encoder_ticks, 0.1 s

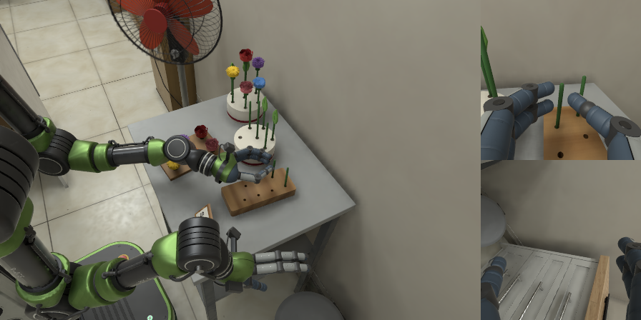R joints 29 -12 138 0 -106 0, 447 -422 891, 76 -42 -49, 43 -24 87, 126, tips 0 -75 146, 12 74 147, -12 74 147. L joints -34 5 95 58 -31 36, 608 -154 882, 93 -34 -13, -34 -94 -3, 15, tips 0 17 146, 12 -16 147, -12 -15 146. Torso joints 523. Base. Camera 213 -594 1606, 36 52 -77, 83 -55 2
2376,1913,3624,2049,841,2049,126,0,-75,146,12,74,147,-12,74,147,1659,2105,3124,2713,1700,2455,15,0,17,146,12,-16,147,-12,-15,146,523,0,0,2048

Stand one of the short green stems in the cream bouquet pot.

2376,1913,3624,2049,841,2049,126,0,-75,146,12,74,147,-12,74,147,1664,2127,3080,2758,1709,2400,16,0,17,146,12,-16,147,-12,-15,146,523,0,0,2048
